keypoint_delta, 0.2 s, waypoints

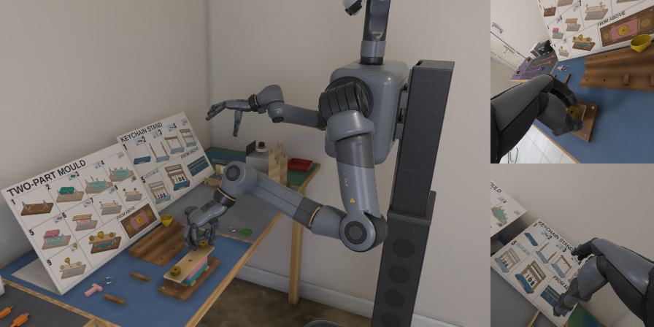R -84 409 1460, -49 86 11, -84 -50 19, 96, tips 17 -13 122, 29 106 123, 6 107 125, -18 107 121. L -117 611 964, 0 100 0, 93 0 36, 34, tips 16 -22 124, 26 -72 125, 6 -72 124, -13 -40 67. Camera 682, 0 36 93, 100 -1 0

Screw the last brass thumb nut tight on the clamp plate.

R500500500t500500500i500500500m500500500r500500500 L500500500490500496510500504t500494500i500505500m500505500r500500500
